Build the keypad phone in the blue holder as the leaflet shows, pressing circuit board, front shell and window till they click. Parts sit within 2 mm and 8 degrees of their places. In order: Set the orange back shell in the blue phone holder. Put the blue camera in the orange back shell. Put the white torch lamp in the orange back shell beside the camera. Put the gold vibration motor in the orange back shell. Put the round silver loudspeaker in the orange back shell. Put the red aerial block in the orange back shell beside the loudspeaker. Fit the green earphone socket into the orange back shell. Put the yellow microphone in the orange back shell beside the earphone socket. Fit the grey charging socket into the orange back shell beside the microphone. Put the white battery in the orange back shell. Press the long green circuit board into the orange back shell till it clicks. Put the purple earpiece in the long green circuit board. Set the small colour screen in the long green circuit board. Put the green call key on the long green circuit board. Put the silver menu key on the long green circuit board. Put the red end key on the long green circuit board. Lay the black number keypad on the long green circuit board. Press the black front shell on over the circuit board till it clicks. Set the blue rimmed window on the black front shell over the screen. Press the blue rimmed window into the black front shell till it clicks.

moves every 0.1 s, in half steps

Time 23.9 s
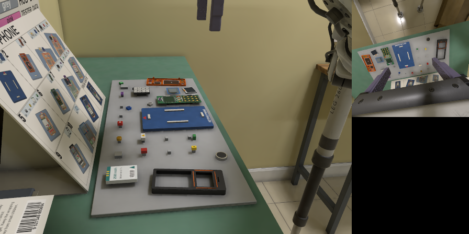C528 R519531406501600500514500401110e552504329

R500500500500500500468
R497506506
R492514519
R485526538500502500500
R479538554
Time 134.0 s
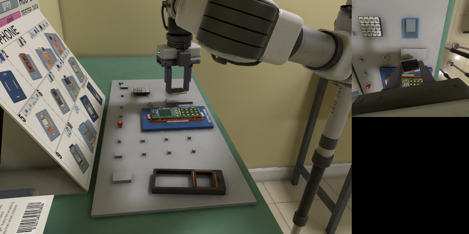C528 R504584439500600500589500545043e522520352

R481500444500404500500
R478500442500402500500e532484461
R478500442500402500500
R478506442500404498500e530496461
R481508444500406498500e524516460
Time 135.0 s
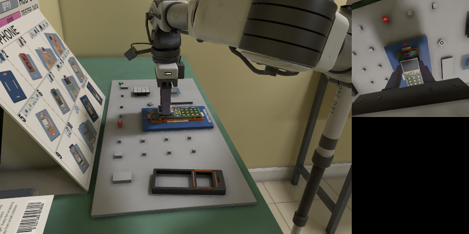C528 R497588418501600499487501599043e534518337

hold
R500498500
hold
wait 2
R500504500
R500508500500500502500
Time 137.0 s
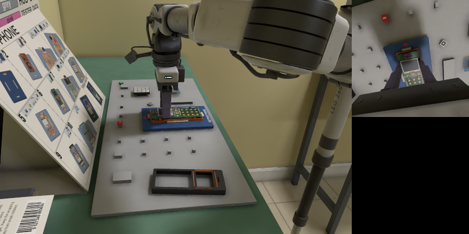C528 R497589418500600500487500599046e534519336

R498484502
R491478511500504500500
R484478526500512500500
R472482545500522500500
R461486560500530500477
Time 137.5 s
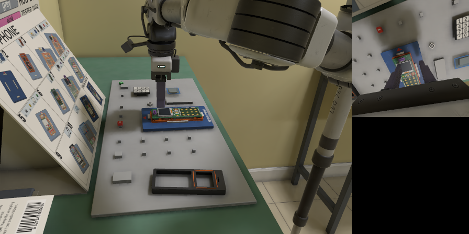C528 R493584424500600500497500600046e531518341

R451494575500538500500
R446498585500542500500
R444498592500544502500
R442498592500546502500
R442498590500546502500
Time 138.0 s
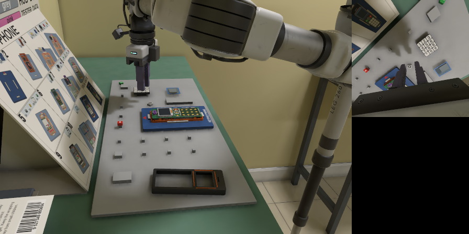C528 R479584446501600500534500594023e518522362

R442500590500544502500
R442498592500544502500
R440500592500544502500
R440506592500546502500
R442516588502544502500
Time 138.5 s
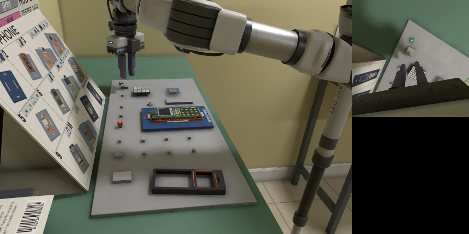C528 R465585468501600499568500574023e510527388

R453524573502536502500
R463528554500526504500
R477522534500516504500
R486512519500510502500
R495504507
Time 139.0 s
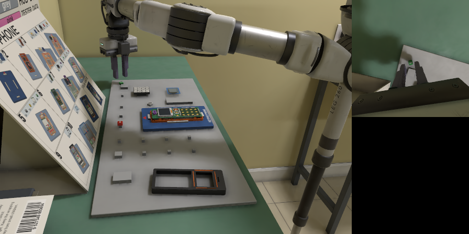C528 R458590479500600500580500560023e510532405

hold
hold
hold
hold
R500512500
R500522498500498498500
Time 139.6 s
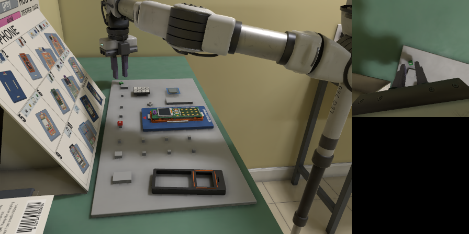C528 R458591479500600500580500560023e510532405

R500524498
R500518500498498498500
R500512500
R500510500
hold
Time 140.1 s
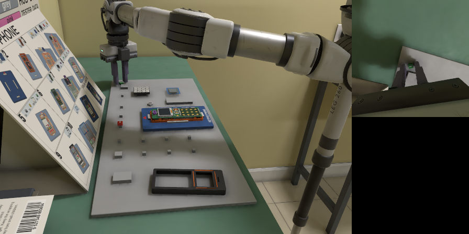C528 R458595479501600499579500561023e509535406

R500504500
R500502500500500500486
hold
hold
hold
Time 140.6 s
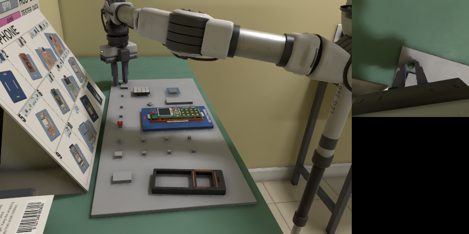C528 R458596479501600499579500561021e509535406

hold
hold
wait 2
R500490500
R502478498500502500500
R509458487500512502500
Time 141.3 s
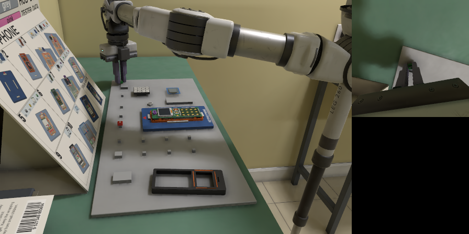C528 R458594479501600499579500561011e509534406

R520446474500524500500
R536446452500542500500
R548460437500558500500
R559480418500574500500
R566494409500584500500
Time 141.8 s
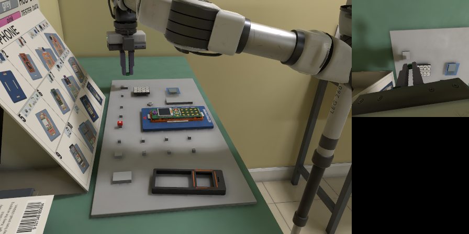C528 R467583466500600499597500525011e510527387

R569500405498588498500
R571502405498590498500
R571502405498590498500
R571504403500590498500
R569502403500590498500e544522393
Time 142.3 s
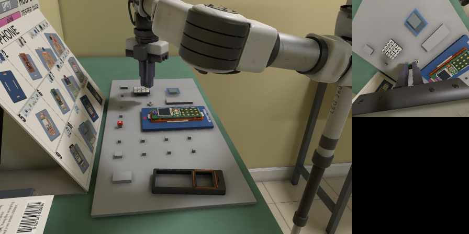C528 R485583442499600500587500450011e517528358

R569504405500590498500
R571508405498590498500
R570512407498586498500
R557514422498572496500
R543516442498554496500
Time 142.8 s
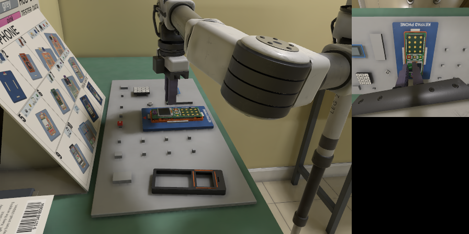C528 R502584420500600500531500405011e531534335

R527514465500534498500
R514510481500520500500
R505504491
hold
R500500500500500498500
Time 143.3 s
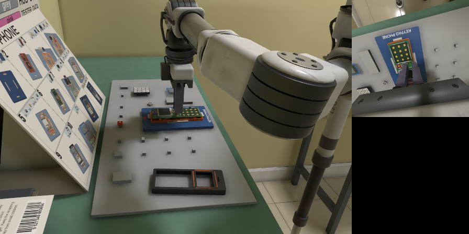C528 R505586414500600500514500401011e535536330

hold
hold
hold
R500508500
R500514502500498500500
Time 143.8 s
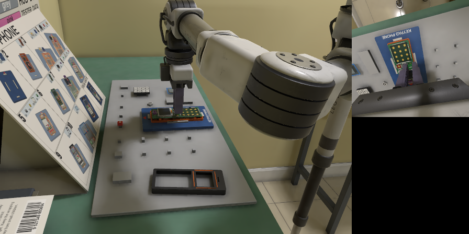C528 R505587415501600500514500401011e535537330

R502514502
R500508500
R500506500
hold
R500502500
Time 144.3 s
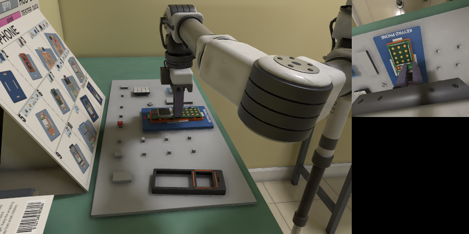C528 R505589415501600500515500401011e535538330

hold
hold
R500500500500500500503
hold
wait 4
R500492500
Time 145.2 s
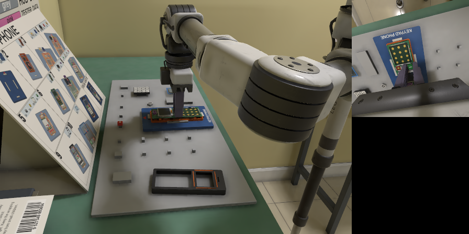C528 R505589415501600500515500401014e535538330

R498484502500498500500
R491480513500490500500
R480480526500478500500
R466482545500460500500
R454488563500446502510
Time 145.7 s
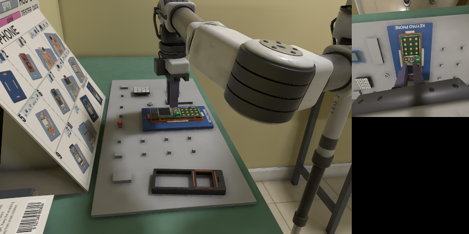C528 R501584421501600500534500406014e531534335

R441500580500434502500
R434514587500428502500
R443524574500436502500
R457528556502450502500
R473522535502470502500
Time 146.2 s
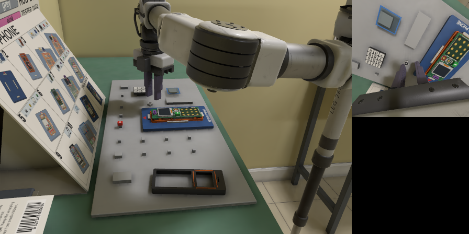C528 R487589439500600500576500436024e519532354

R484512520502484502500
R495504507500494500500
R498502502500498500500
hold
R500500500
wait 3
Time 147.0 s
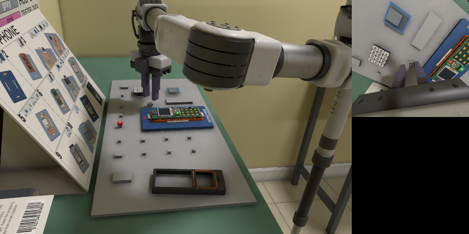C528 R486590440500600500579500439024e517532356

R500508498
R500514498500498498500
R500518500
R500516500
R500514500
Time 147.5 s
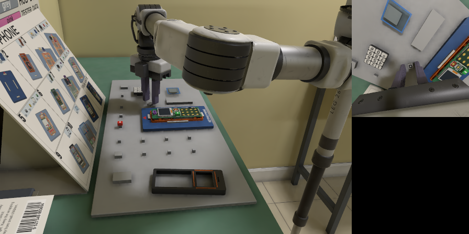C528 R486593440501600500580499440024e517534356

R500510500
R500506500
R500504500
hold
hold
R500500500500500500486
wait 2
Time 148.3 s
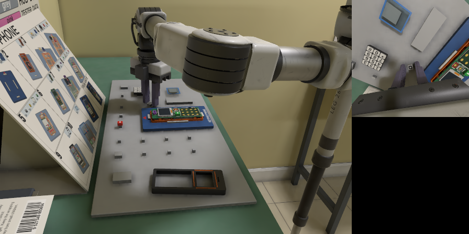C528 R486595440501600500580499440024e517535356

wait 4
R500500500500500500497
hold
hold
R500492500e498506502
R502482498500498500500e500500500
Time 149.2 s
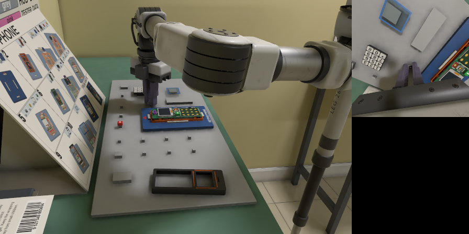C528 R486594440501600500580499440012e517535356

R509464491500490500500
R520448478500478500500
R533448463500460500500
R545462450500444500500
R556486436500432498500
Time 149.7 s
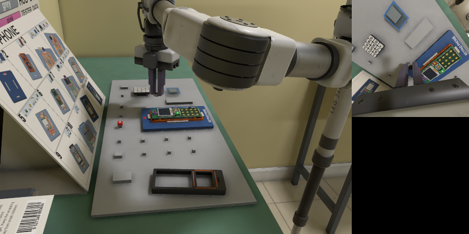C528 R492584433500600500593500462012e522529349

R562502430500426498500
R554514439500434498500
R542516454500450500500
R526514473498468498500
R515508485500482498500
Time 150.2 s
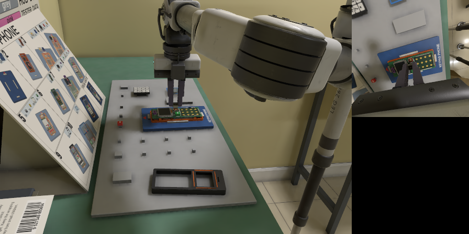C528 R504586420500600500599500511012e533527335

R505504493
hold
hold
hold
hold
R500508500
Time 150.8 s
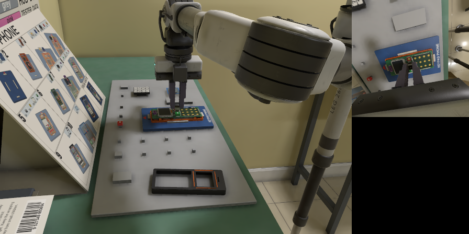C528 R505586419501600500599499514012e533527334

R500514500
R500514500
R500510500
R500506500
R500504500
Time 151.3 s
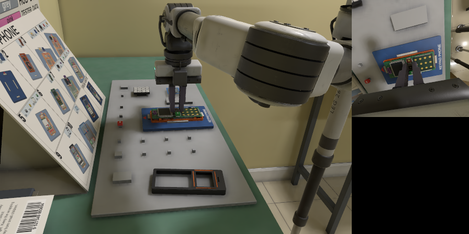C528 R505589419501600500599499514012e533528334

hold
hold
hold
R498502500500500500503
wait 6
R500496500
R498488498
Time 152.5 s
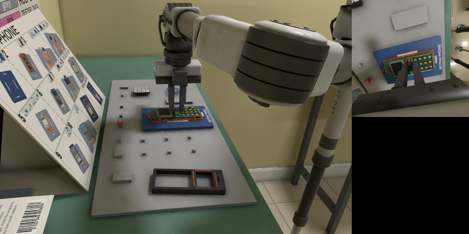C528 R505589419501600500599499514015e533528334

R487480495
R473478490
R453480486
R436486480500500502509
R421492475498498502500
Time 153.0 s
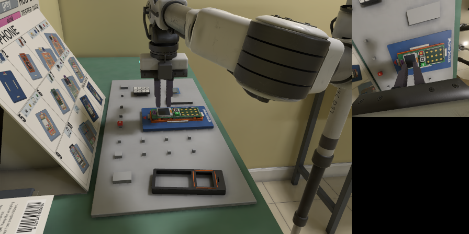C528 R494584416501600500599499514015e533527335

R413498472
R407506471500498502500
R409514468
R423522475500498502500
R442524481
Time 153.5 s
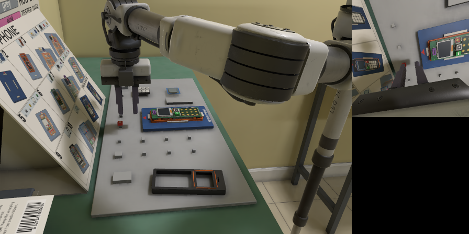C528 R473587409501600500599499515024e529529338

R465520489
R481512494
R492506499
hold
R500500500
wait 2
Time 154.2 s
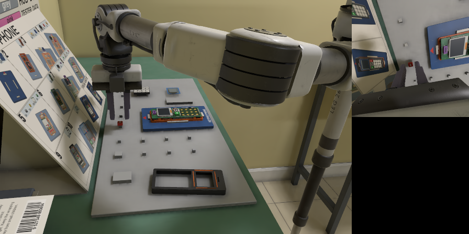C528 R469590408500600500599500516024e528531339

hold
R500510500500502498500
R500518498500504498500
R500518498
R500510500
R500504500
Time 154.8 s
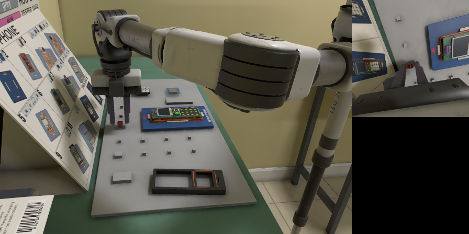C528 R469592407501600500599499514024e528533339

R500504500
R500502500500500500486
hold
hold
hold
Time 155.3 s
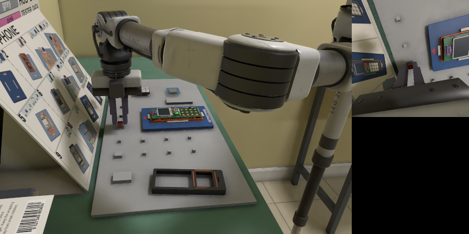C528 R469593408501600500599499514012e528533339

hold
hold
R500492500500500500497
R502482500
R513466505
R525458512
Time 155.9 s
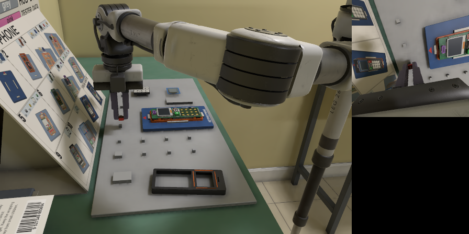C528 R471588408501600500599499514012e528531339

R546460522
R563468528
R578482535
R586494540
R590506542500500498500e504500496
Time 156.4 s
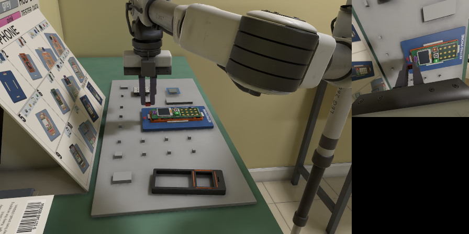C528 R488583416500600500599500514012e531526337

R588512540
R575516533
R557516525
R534512515
R519508508
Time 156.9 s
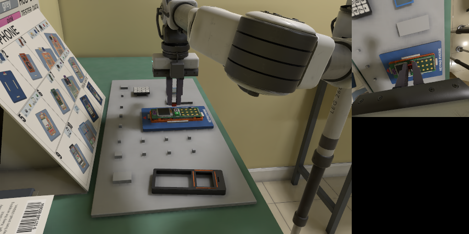C528 R503586423500600499599500514012e531526338

hold
R502502502
hold
hold
hold
R500506500
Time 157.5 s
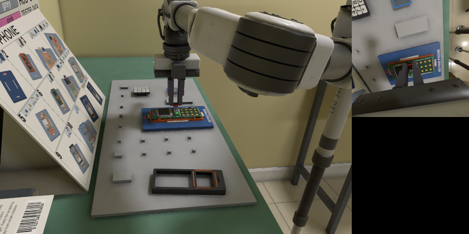C528 R504586423501600500599499514012e530526338

R500514500
R500514500
R500510500
R500506500
hold
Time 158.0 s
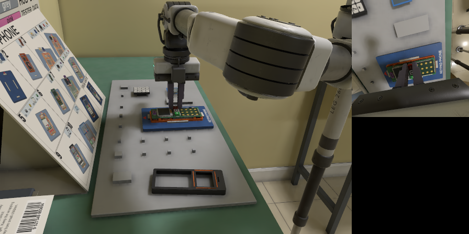C528 R504589423501600500599499514012e530527338

hold
R500502500500500500503
hold
hold
hold
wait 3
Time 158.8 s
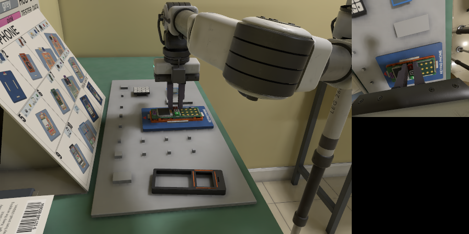C528 R504589423501600500599499514015e530527338

R500492500
R498484502500498500500
R493480511500486500500
R486482521500472500500
R473484537500454500500
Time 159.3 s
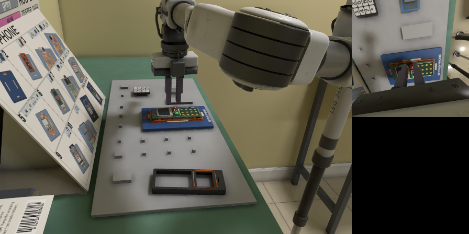C528 R502585426501600500596499526015e529525340

R463488552502438500540
R454492565502422500540
R447496573500412502540
R445498578500406502540
R445500578500406502500
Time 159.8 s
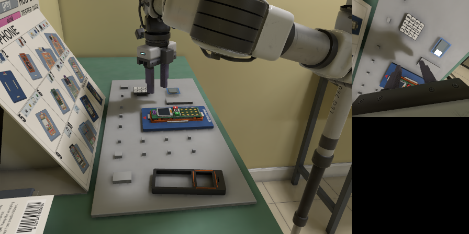C528 R489584443501600500555500584054e520520357

R445506576502406502500
R445514574502408502500
R454522563502422502500
R466524547502442500500
R481520528500464500500
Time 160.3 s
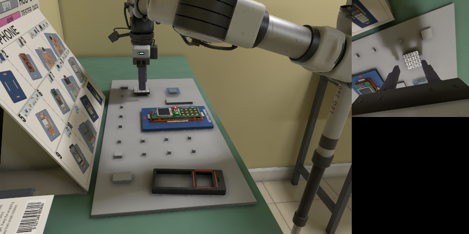C528 R478589458501600500492500600058e514520375

R489512515500480502500
R495504507500492502500
hold
hold
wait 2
R500504500
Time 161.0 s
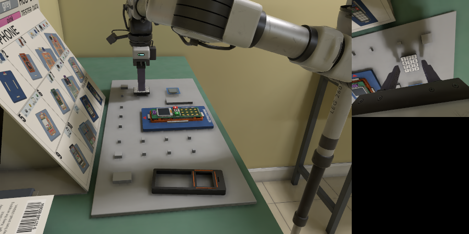C528 R477589460500600500486500599058e513520378

R500508500500500498500
R500514500
R500516498
R500514498
R500508500
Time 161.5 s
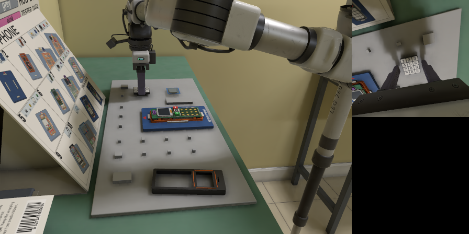C528 R477593459501600500486500599058e513522378

R500506500
hold
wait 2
R500500500500500500483
hold
hold
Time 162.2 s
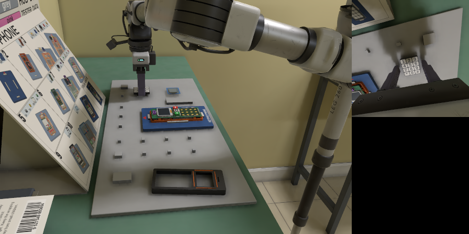C528 R477593459501600500486500599051e513522378

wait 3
R500500500500500500497
hold
hold
R500492500
R502482500
R511466491
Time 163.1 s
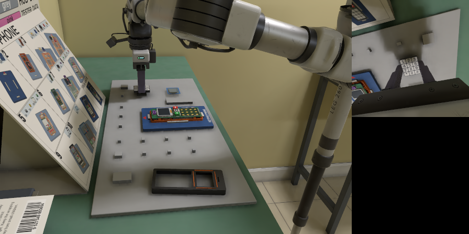C528 R478591459501600500486500599043e513521378

R522456478
R536458458e520476452
R549468443
R563484428498500498500
R571494421e532510409
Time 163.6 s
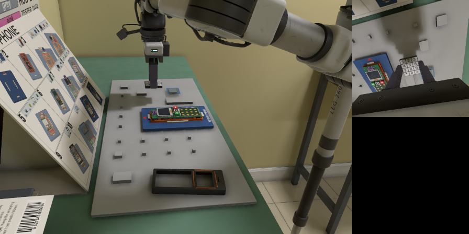C528 R489583446500600500486501599043e519515365

R575502417e535522404
R574504415e545514403
R576506414
R575510419
R562516432
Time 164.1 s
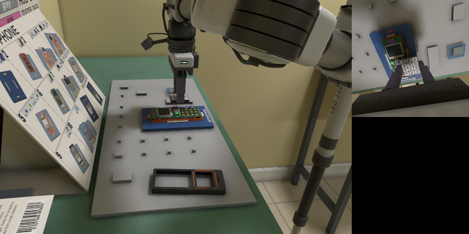C528 R507584426500600500486500599043e530517342

R545518450
R527514469
R516510482
hold
hold
